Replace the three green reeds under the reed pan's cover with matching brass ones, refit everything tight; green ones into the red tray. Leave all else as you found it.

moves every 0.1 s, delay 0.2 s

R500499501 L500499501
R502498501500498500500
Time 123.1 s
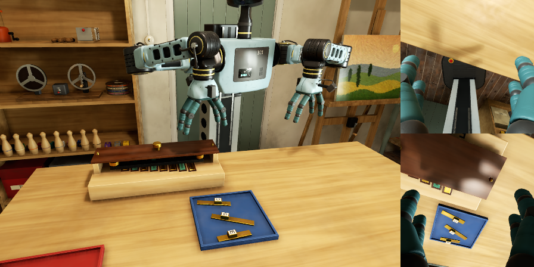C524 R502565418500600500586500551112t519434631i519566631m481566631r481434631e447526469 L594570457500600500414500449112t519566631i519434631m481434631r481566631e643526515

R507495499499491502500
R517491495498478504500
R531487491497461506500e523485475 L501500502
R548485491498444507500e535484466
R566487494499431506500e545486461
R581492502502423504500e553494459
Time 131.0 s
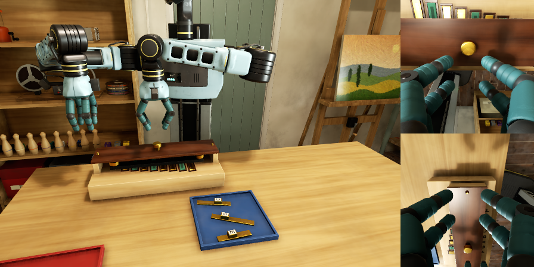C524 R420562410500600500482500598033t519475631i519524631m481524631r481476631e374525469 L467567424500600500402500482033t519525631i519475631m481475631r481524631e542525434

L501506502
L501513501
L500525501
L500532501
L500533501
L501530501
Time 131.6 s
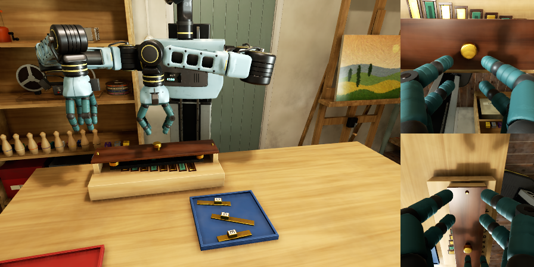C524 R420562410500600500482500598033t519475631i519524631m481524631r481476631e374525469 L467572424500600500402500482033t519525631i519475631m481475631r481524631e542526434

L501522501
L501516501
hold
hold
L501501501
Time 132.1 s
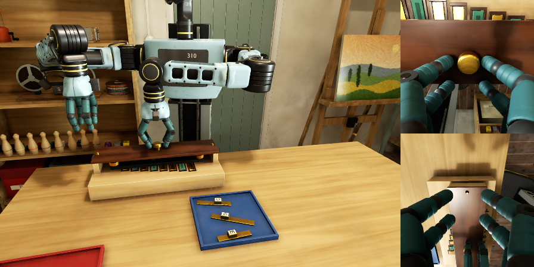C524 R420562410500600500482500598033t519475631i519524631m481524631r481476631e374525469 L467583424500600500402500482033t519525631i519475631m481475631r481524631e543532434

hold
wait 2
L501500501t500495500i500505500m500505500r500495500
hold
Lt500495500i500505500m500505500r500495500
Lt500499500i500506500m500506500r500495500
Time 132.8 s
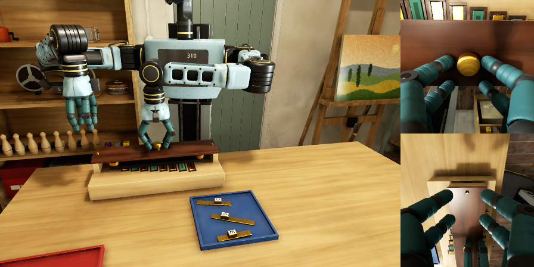C524 R420562410500600500482500598033t519475631i519524631m481524631r481476631e374525469 L467583424500600500402500482031t519524631i519476631m481476631r481524631e543532434

Li500506500m500505500r500495500
Li500506500m500505500r500495500
Li500501500m500506500r500495500
Lm500505500r500495500
Lm500506500r500495500
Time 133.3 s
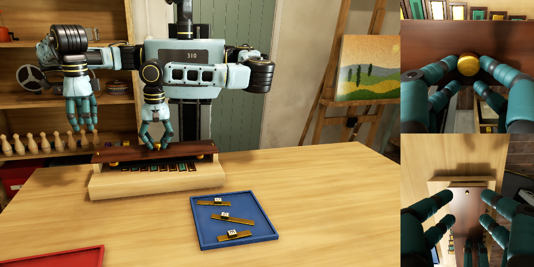C524 R420562410500600500482500598033t519475631i519524631m481524631r481476631e374525469 L467583424500600500402500482023t519521632i519482632m481484631r481516631e543532434

Lm500506500r500495500
Lm500506500r500495500
Lm500505500r500495500
Lt500498499i500503499m500502499r500499499
Lt500491497i500512496m500510495r500490495
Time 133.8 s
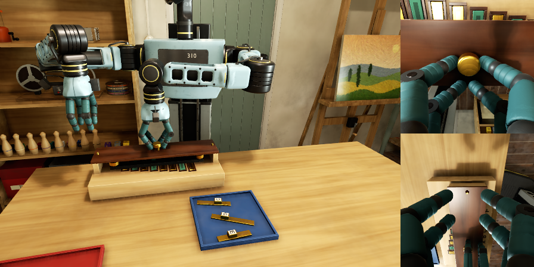C524 R420562410500600500482500598033t519475631i519524631m481524631r481476631e374525469 L467583424500600500402500482023t519521632i519482631m481492631r481509631e543532434

Lt500485495i500522491m500519489r500482490
L501500501t500482493i500526487m500523485r500477486
hold
Lm500522486
L501498501i500525488r500478487
L501496501
L501491501
L501486501
L501482501
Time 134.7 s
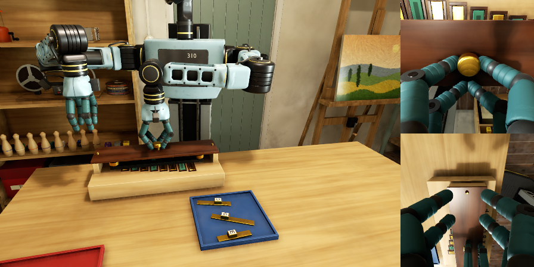C524 R420562410500600500482500598033t519475631i519524631m481524631r481476631e374525469 L467583424500600500402500482018t519519631i519484631m481496630r481506630e543532434

L501479501
L501482501
hold
L501494501
hold
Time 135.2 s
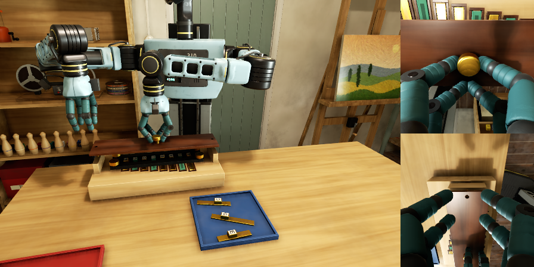C524 R420562410500600500482500598033t519475631i519524631m481524631r481476631e374525469 L467577424500600500402500482018t519519630i519484631m481496630r481506630e543529434

hold
hold
L509499501
L520499501
L538499500
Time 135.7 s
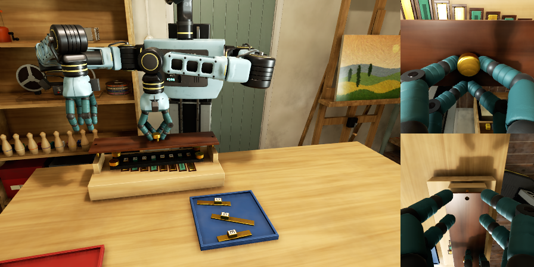C524 R420562410500600500482500598033t519475631i519524631m481524631r481476631e374525469 L467576424500600500402500482018t519519630i519484631m481496630r481506630e542529434

L553499500
L566499500
L572499501500500499500
L575499501
L575498501
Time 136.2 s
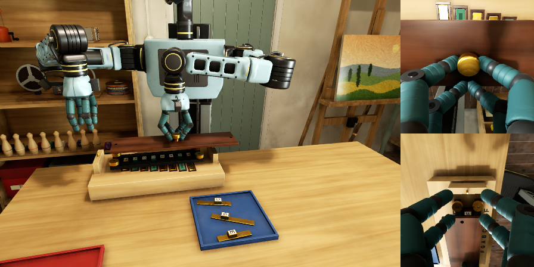C524 R420562410500600500482500598033t519475631i519524631m481524631r481476631e374525469 L484576424499600500402499482018t519519630i519484631m481496630r481506630e557529435

L575498501500500499500
L575498501
L576499501
L576499500
L576499500
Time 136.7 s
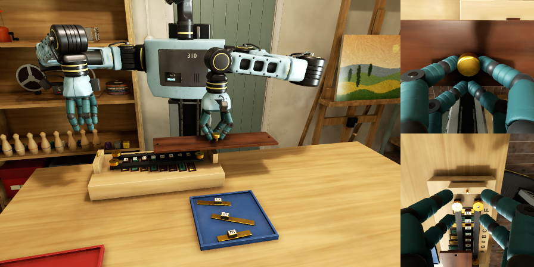C524 R420562410500600500482500598033t519475631i519524631m481524631r481476631e374525469 L515575424499600499402499482018t519519630i519484631m481496630r481506630e585530447

L575499500
L575498501
L574499501
L571502501
L566508500
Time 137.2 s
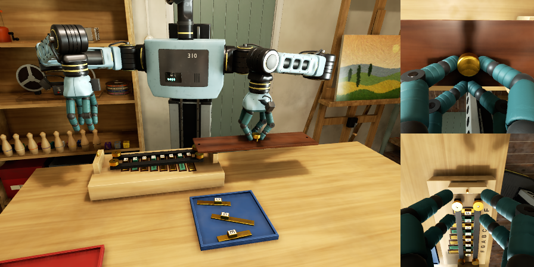C524 R420562410500600500482500598033t519475631i519524631m481524631r481476631e374525469 L545575424499600500402499482018t519519630i519484631m481496630r481506630e604530469

L551523500
L535539501
L519553501
L508559501
L502555501
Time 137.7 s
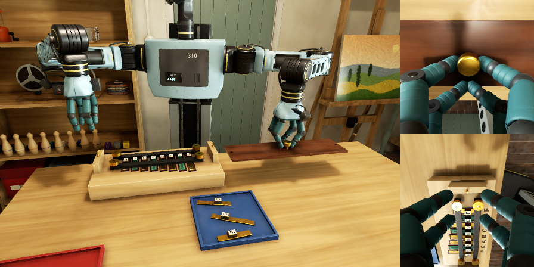C524 R420562410500600500482500598033t519475631i519524631m481524631r481476631e374525469 L567584424499600500402499481018t519519630i519484631m481496630r481506630e611529487

L500545502
L500531502
L499518502
L499508501
hold
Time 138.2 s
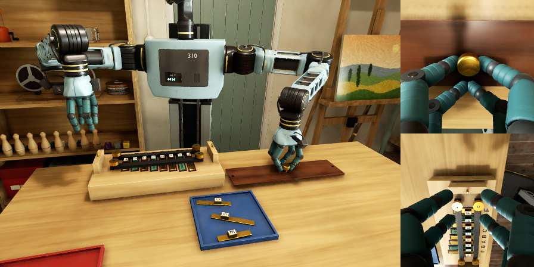C524 R420562410500600500482500598033t519475631i519524631m481524631r481476631e374525469 L569603424500600500402500482018t519519630i519484631m481496630r481506630e611532487

hold
R505505503500502500500 Lt500487496i500520492m500517491r500483491
R512511506500504500500 L500499501t500496499i500507498m500506498r500494498
R523522512500509500500 Lt500501500i500499500m500499500r500501500
R533531517500512500500 L500498501t500503500i500497500m500497500r500503500
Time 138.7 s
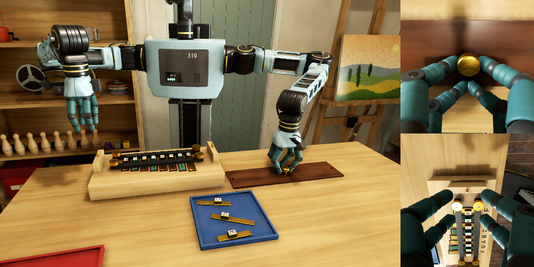C524 R421563411500600500483500599033t519475631i519524631m481524631r481476631e374525469 L569605424500600500402500482018t519519631i519484631m481495630r481506630e610532486

R540537520500515500500 L500495501t500505500i500495500m500495500r500505500
R542538521500515499500 L500490501t500509500i500491500m500483500r500515500
R535532518500513499500 L500482501t500507500r500515500
R525523514500510499500 L498477501t500501500i500496500m500487500
R514513508 L493477502500501500500t500496500r500506500
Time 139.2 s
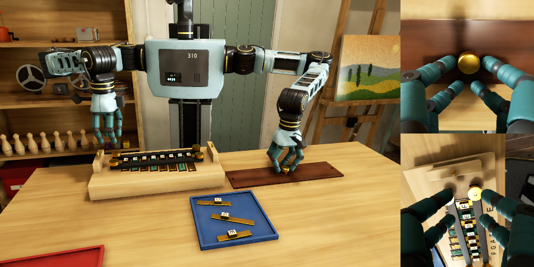C524 R435576417499600500501500600033t519475631i519524631m481524631r481476631e376530466 L569603424500600500402500482034t519527631i519477631m481485631r481516631e611532487

L484481504500502500500i500501500
L470481506500503500500
L456480509500505500500
L444477511500506500500e490502468
L438475513500507500500e486499461
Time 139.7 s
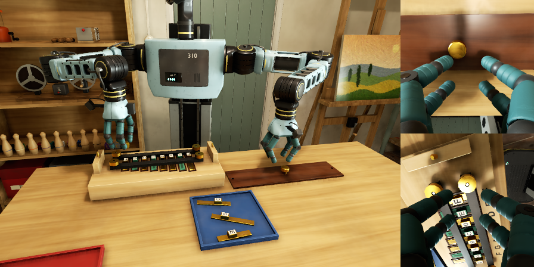C524 R440581420500600500507500600033t519475631i519524631m481524631r481476631e378533465 L563594425500600500401500484033t519524631i519475631m481476631r481524631e610531486

L435474514500507500500e480498455
L434474514501507500500e474500450
L434476515501507500500e470501449
L433478514501507501500e464499448
L433483515500507501500
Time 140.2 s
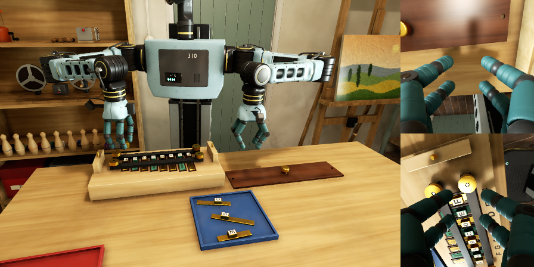C524 R440581420500600500507500600033t519475631i519524631m481524631r481476631e378533465 L537584430501600500400501493033t519524631i519475631m481476631r481524631e604532471

L432489514500507501500
L434495514500507501500
L438500513500506501500
L450504511500505501500
L465505508500504501500
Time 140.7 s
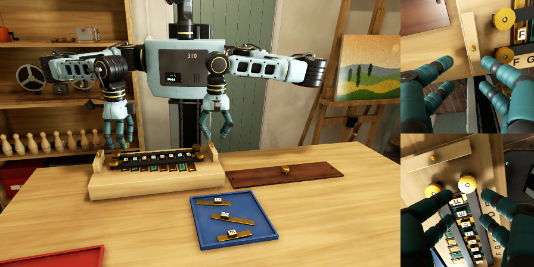C524 R440581420500600500507500600033t519475631i519524631m481524631r481476631e378533465 L510579435501600500400501503033t519524631i519476631m481476631r481524631e587531449

L481504505
L492502503
hold
hold
hold
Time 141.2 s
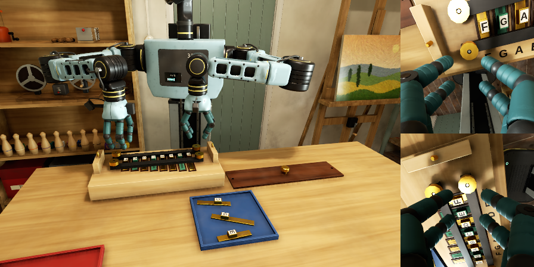C524 R439581420500600500507500600033t519475631i519524631m481524631r481476631e378533465 L498580437500600500400500508033t519524631i519476631m481476631r481524631e574533441

hold
L500500501
hold
R500500501
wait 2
R500505501 L500505501
R500511502 L499511500
R500518502e499503501 L499519500
R500522501e501505500 L499523500
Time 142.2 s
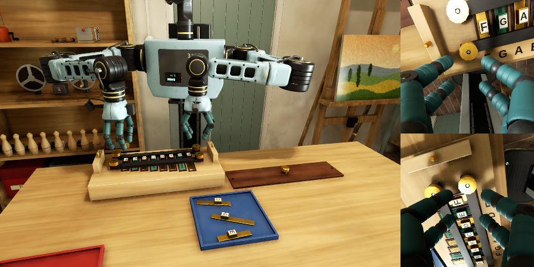C524 R439582420500600500507500600033t519475631i519524631m481524631r481476631e378533465 L498581437500600500400500508033t519524631i519476631m481476631r481524631e574533441

R499519500 L500520501
R500513501 L500514501
R500507501
L500503501
hold
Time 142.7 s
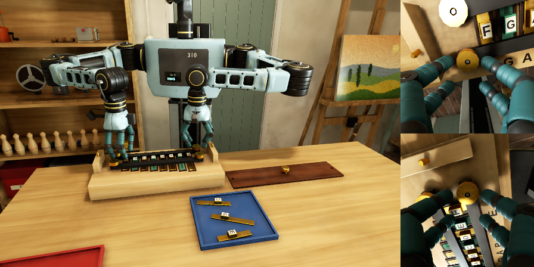C524 R439589420500600500507500600033t519475631i519524631m481524631r481476631e378535465 L498589437500600500400500508033t519524631i519476631m481476631r481524631e574536441

hold
hold
R500500501t500511500i500490500m500490500r500510500 L501500501t500490500i500510500m500510500r500490500
Rt500508498i500487497m500487497r500513497 Lt500493498i500512497m500512497r500489497
Rt500503500i500496500m500496500r500504500 Lt500497500i500504500m500503500r500497500
Rt500501500i500498500m500497500r500503500 Lt500501500i500499500m500504501r500497501
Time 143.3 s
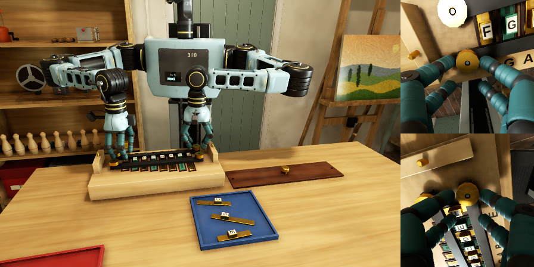C524 R439590420500600500507500600024t519480631i519521631m481520631r481480631e378535465 L498590437500600500400500508024t519520631i519480631m481480631r481520631e574536441

R501500501t500515495i500479492m500483493r500517493 L500500501i500499500
Rt500526487i500462478m500466479r500534479 Lr500497501
Rt500532481i500455467m500462470r500538470 Lt500488496i500518493m500515493r500485493
Rt500530483i500456469m500471477r500529477 Lt500476489i500535481m500531480r500469481
Lt500469483i500545469m500538469r500462470
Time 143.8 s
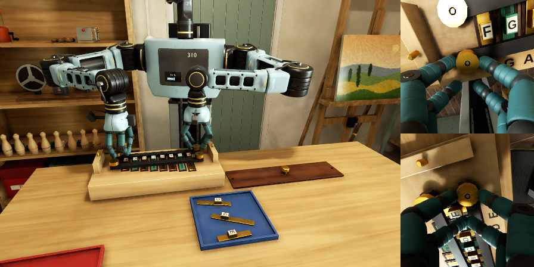C524 R439590420500600500507500600019t519483630i519518631m481505626r481495626e378535465 L498590437500600500400500508025t519520631i519480631m481486631r481515631e574536442

Ri500456468 Lm500530475r500469475
Rm500471477r500529477 Li500544469m500530476r500469476
R500499502499499500500 L500499501500499500500t500470484
R500499503499492500500 L499499501500492500500
R500499504500485500500 L498499501500484500500
R500499505500479500500 L497499501499478500500
R500499506500476501500 L497499501499475500500
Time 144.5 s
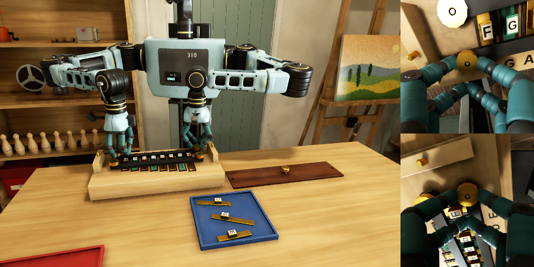C524 R439590420500600500505500600019t519483630i519518631m481505626r481495626e378535465 L498590437500600500400500506019t518518630i519482630m481496626r481505626e574537441

R499499506499474501500 L497499501499474500500
R499499506500474500500 L497499501500474501500
R499499506500474500500 L497499500500474501500
R499499505500475500500 L497499500500476500500
R499499504500482500500 L498499500500482500500
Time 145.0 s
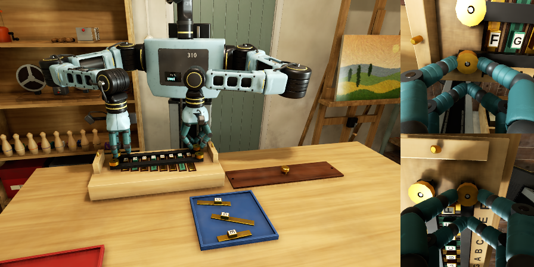C524 R439590421500600500473500596019t519483630i519518631m481505626r481495626e377535466 L496590436500600500404500473019t518518630i519483630m481496626r481505626e572537441

hold
hold
hold
hold
Rt499523489i501464478m500477484r500523484 Lt501476489i499536479m500524483r500476483
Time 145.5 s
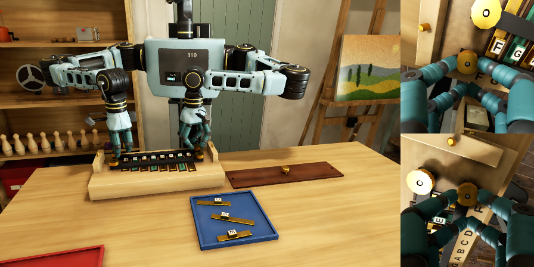C524 R439590422500600500453500588019t519483630i519518631m481505626r481495626e376535467 L495590436500600500412500453019t518518630i519483630m481496626r481505626e572538441

R499498501t500508497i500486495m500492496r500508496 L501498500t500492497i500514495m500509495r500491495
R492499497t500499500i500501500m500501500r500499500 L505498494t500501500i500499500m500499500r500501500
R485499494t500497500i500503500m500503500r500497500 L508499487t500503500i500497500m500497500r500503500
R485499493t500497500i500504500m500504500r500496500 L508499486t500503500i500496500m500497500r500503500
R491500496 Li500497500
Rt500499500i500502500m500509502r500492502 Lt501500500m500490502r500509502
Rm500510503r500490503 Lt501500500m500489503r500510503
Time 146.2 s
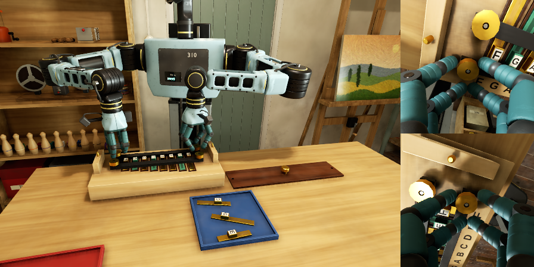C524 R435590421500600500452500588025t519480630i519521631m481508627r481492627e375535468 L497590433500600500412500452025t518521630i519480631m481492627r481508627e573538441

Rr500490503 Lm500488503
Rt500499500m500506502r500493502 Lt500501501i500499500m500493502r500506502
Rt499503501i500495500m500500502r500500502 Lt500497501i500504501m500500502r500499502
R500499500499502500500 L500500501500502500500r500499502
R500499501499516500500t500504501i500495500 L500499501500509500500t500495500i500504500m500503501r500497501
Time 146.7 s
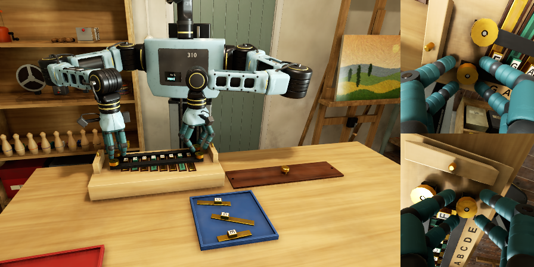C524 R434590420500600500452500588028t519478630i519523631m481518629r481481629e375535468 L497590432500600500412500452028t518522630i519478631m481480630r481518630e573537441

R500499501500538500500t500505500i500495500m500496500r500504500e500497499 L500499501500522500500t500495500i500505500m500504500r500497500
R500499501500558500500t500504498i500493498m500494498r500506498 L501499501500533500500t500496499i500507498m500506498r500494498e499495499
R501499501500569500500t500513495i500480492m500480492r500520492 L501500501500540500500t500488495i500520492m500520492r500480492
R501499500500573500500t500504499i500494498m500495498r500505498 L501500501500542500500t500495499i500507498m500507498r500493498
R501499501500574500500t500509497i500487494m500487495r500513495 L501500501500542500500t500490497i500514494m500514494r500486494
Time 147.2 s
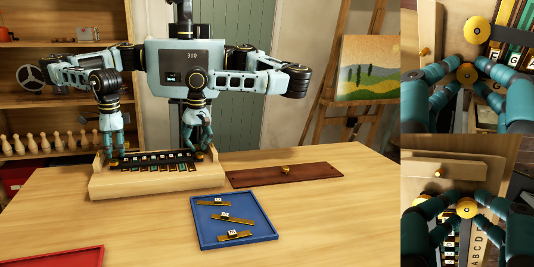C524 R434590420500600500483500599015t519484631i519515631m481515630r481485630e375535468 L497590432500600500405500470015t518516631i519485631m481485631r481515631e573537441

R500500501500575500500t500495503i500510504m500508504r500492504 L500499501500542500500t500506503i500490504m500492503r500508503
R500500501500575500500t500494503i500512505m500508504r500490505 L500499501500542500500t500508503i500489504r500509503
R500501501500575500500t500495502i500516506m500507503r500488504 L500500501500543500500t500509503i500487504r500508503
R500500501500574500500i500508503r500493502e501501499 L501500501500543501500i500495502m500495502
R501499501500574500500i500501500r500499500 L500500501500543501500t500499500i500500501m500498501
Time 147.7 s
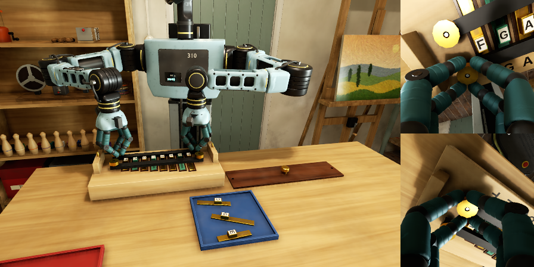C524 R434589420500600500577500564006t519488631i519510629m481511630r481489630e375536468 L497589432500600500404500529008t519513631i519488630m481490629r481511630e573536441

R501499501500575500500i500498500 L501499501500542500500i500502499
R501499501500575500500i500497499 L500499501499542500500i500502499r500499500
R500500501500575500500 L500499501499542500500r500499500
R500499501499574500500r500501500e500500500 L500500501500543500500
R500500501499574500500 L501500501500543500500
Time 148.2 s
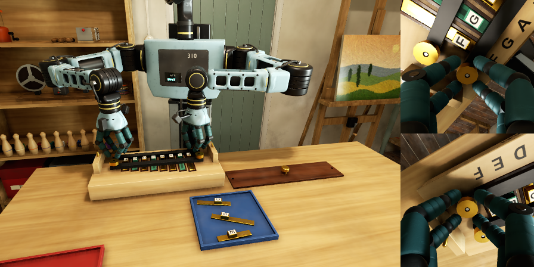C524 R434590420500600500593500464014t519485631i519516631m481515631r481484631e375537468 L497590432500600500438500578014t519515631i519485631m481485631r481515631e573535441

R500500501499574500500 L501500501500543500500
R500500501500575500500 L501499501500542500500
R501499501500575500500 L500499501500542500500r500501500
R501499501500575500500e501502499 L500499500500542500500
R501499501499575500500 L500500500500543500500
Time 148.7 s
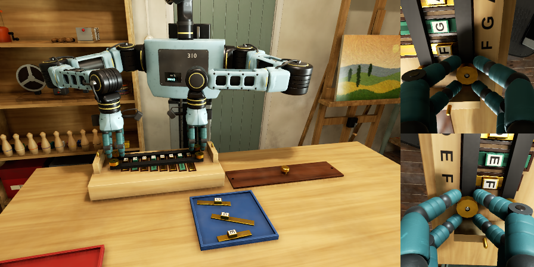C524 R434590420500600500515500401013t519485631i519515631m481515631r481485631e375538468 L497590432500600500494500600014t519515631i519485631m481485631r481514631e573535441

R500499501499575500500 L500500501500543500500
R500500501499574500500 L500500501500543500500
R500501501500574500500e501503500 L501501501500542500500e499496499
R501502501500562500500 L501502501500535500500
R501501501500540500500 L501501501500522500500
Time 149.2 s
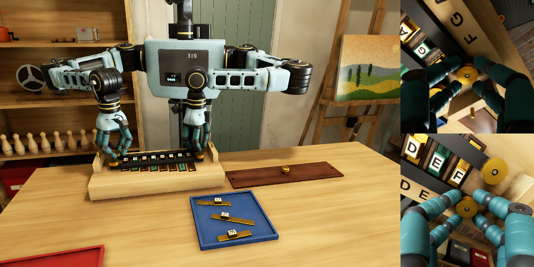C524 R434589420500600500421500439013t519485631i519515631m481515631r481485631e375539468 L497590432500600500552500585014t519515631i519485631m481485631r481515631e573535441

R501500501
hold
hold
hold
R500499501499498500500t500505500i500495500m500495500r500506500 L500500501500498500500t500494500i500505500m500505500r500494500
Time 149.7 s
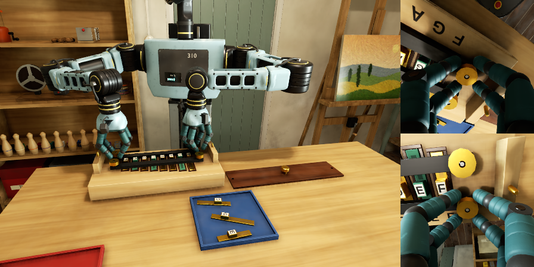C524 R435590420500600500400500490013t519485631i519515631m481515631r481485631e375540468 L497590432500600500576500565014t519515631i519485631m481485631r481515631e573534441

R500499501499496500500 L500500501500496500500
R500499501500494500500t500505500i500495500m500494500r500506500 L500500501500495500500t500494500i500505500m500505500r500494500
R500500501500494500500t500505500i500495500m500494500r500506500 L501499501500494500500t500494500i500505500m500505500r500494500
R500500501500494500500t500505500i500495500m500494500r500506500 L501499501500494500500i500505500m500505500r500494500
R500500501500490500500t500505500i500495500r500501500 L501499501500490500500i500505500m500505500
R500500501500471500500t500503498i500495498m500494497r500507497 L500500501500472500500t500495497i500506497m500506497r500493497
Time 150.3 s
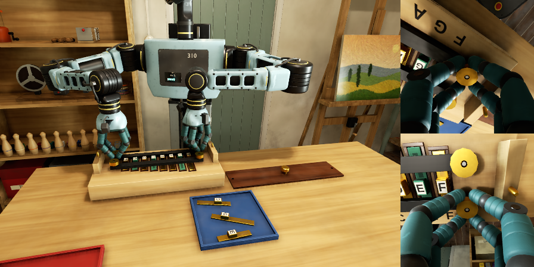C524 R434590420500600500401500485002t519491631i519509631m481509632r481491632e375540469 L497590432500600500573500569001t519508632i519490631m481490631r481509631e573534441

R500500501500450500500t500509495i500485492m500485492r500517491 L500500500500450500500t500489494i500515492m500515492r500485492
R501500501500433500500t499514492i500477486m500478486r500525485e500496499 L500500500500433500500t500485493i500519490m500520489r500481489
R501499501500426500500t499515492i500474485m500476485r500527484 L500499501499426500500
R501498501500423500500 L501499501499423500500t499486493i500518490m500521489r500482489
R500498501500423500500i500479487m500479487 L501499501499423500500t499485492i500521489m500523488r500480488
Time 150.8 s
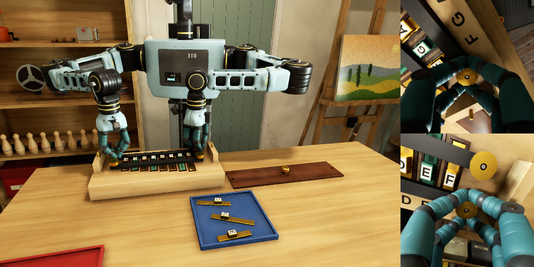C524 R434590420500600500418500442000t520496630i519507631m481504630r481494631e375540469 L497590432500600500534500594000t519505631i519495630m481492631r481504631e573534441

R500498501500423500500 L501499501500422500500t499484491i500523487m500525486r500477486
R501498501500423500500e500495499 L501499501500423500500t499483490i500524486m500526485r500476485
R500498501500423500500 L500499501500423500500
R500498501500423500500 L500499501500423500500e500501500
R500498501500423500500 L500499501500422500500
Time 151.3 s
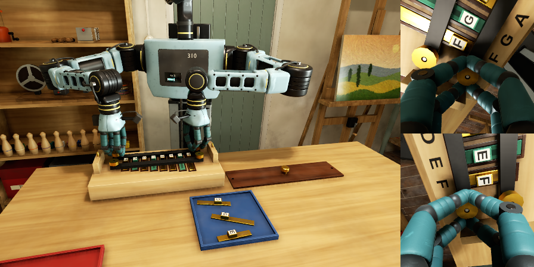C524 R434590420500600500513500401000t520498629i519504630m481502629r481496631e375538469 L497590432500600500432500574000t519504631i519494631m481493631r481504631e573536441

R500498501500422500500 L500499501500422500500
R500498501500422500500 L500499501500423500500
R500498501500422501500e501496498 L500499501500423500500
R500499501500423501500 L500499501500423500500
R500498501500423500500 L500499501500423500500
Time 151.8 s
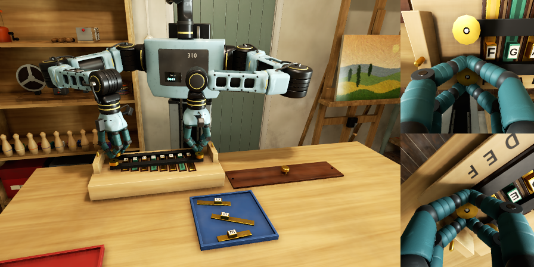C524 R435590420500600500594500467000t520499629i519505630m481502629r481496631e375537468 L497590432500600500404500474000t519504631i519494631m481493631r481504631e573537441

R500498501500423500500 L501499501500423500500
R500499501500423500500e500496499 L501499501500423500500e498501500
R500499501500423500500 L501499501500422500500
R500499501500423500500i500477486 L501499501500422500500
R500498501500423500500 L501499501500422500500
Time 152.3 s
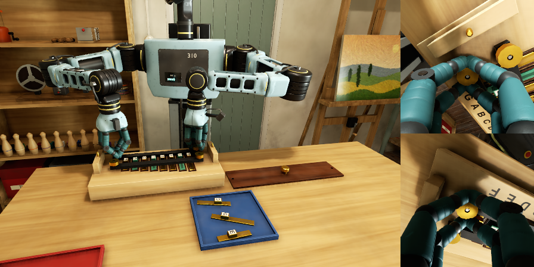C524 R435590420500600500573500568000t520499628i519505630m481502629r481496631e375536468 L497590432500600500479500402000t519504631i519494631m481493631r481504631e573539442

R500498501500422500500 L501499501500423500500
R500499501500422500500e499496500 L501499501500423500500
R500499501499426500500 L501499501500427500500i500524485
R500499501499447500500 L501500501500447500500
hold
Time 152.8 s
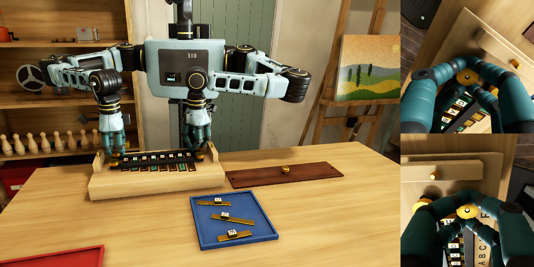C524 R435590420500600500473500596000t520499628i519505630m481502629r481496631e375535468 L497590432500600499577500436000t519504631i519494631m481493631r481503630e573541442

R500499501500489501500 L501499501500489500500
hold
hold
hold
R500498501500502500500t499509495i500480487m500482489r500522486 L501499501500502500500t500486492i500522487m500523486r500479487
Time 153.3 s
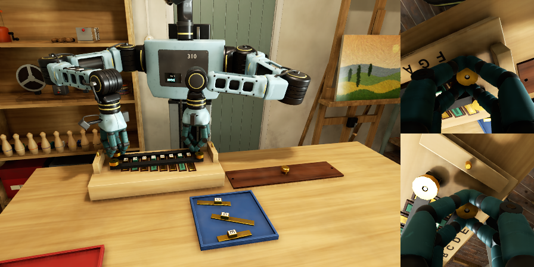C524 R434590420500600500432500573000t520499628i519505630m481502629r481495631e375535468 L497590432500600500598500478000t519504631i519494631m481493631r481503630e573542442

R500497501500508500500t499500499i500491494m500494496r500510493 L501498501500508500500t500495496i500510494m500511493r500491494
R500497501500528500500t499490502i500504499m500508501r500496499 L501498501500529500500t499506499i500497499m500498498r500506499
R500497500499551500500t499487503i500510502m500513502r500490501 L501498501500551500500t499510500i500492500m500493500r500511500e502494500
R500497500499568500500t499487502i500512502m500514502r500488501 L501498501500568500500
R500498501499576500500t499492501i500511502m500511501r500489501 L500499501500575500500i500493501m500494501r500508501
